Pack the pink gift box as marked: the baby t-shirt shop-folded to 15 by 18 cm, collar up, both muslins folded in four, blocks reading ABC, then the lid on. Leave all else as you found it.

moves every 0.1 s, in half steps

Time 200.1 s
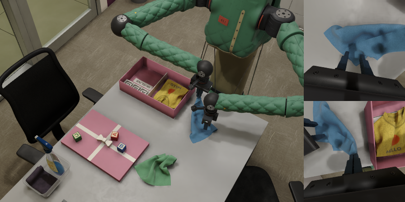C552 R565859542499600500417499556002e461788609 L575879506501600500538500592033e694790481

L500512500500504500500
L500516500500506500500
L500518500500508500500
L500518500498508500500
L500518500498508500500e488510499
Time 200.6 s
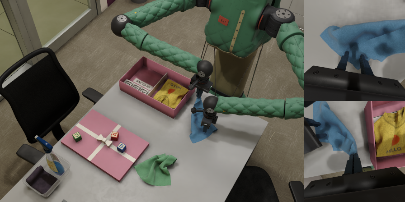C552 R565859542499600500417499556002e461788609 L575885505501600500544500590033e693792481

L500516500500506500500e486506499
L498512500500504500500
L500508500500504500500
L500502502500502500497
L500498502500500500509
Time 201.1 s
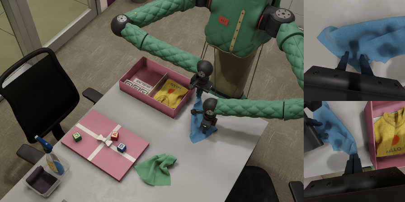C552 R565859542499600500417499556002e461788609 L575888505501600500547500588033e692793481

hold
hold
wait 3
L500500502
L500502502
L500504504
